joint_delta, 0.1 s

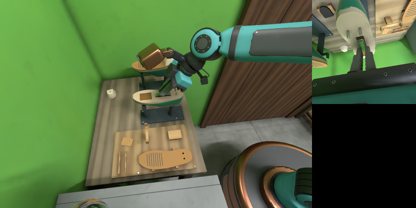R joints 35 -1 108 33 46 -57, 669 -323 170, 62 4 -79, -7 100 0, 8. Camera 682 50 593, 3 -60 -80, -100 3 -6

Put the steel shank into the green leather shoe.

R500501501498498501497
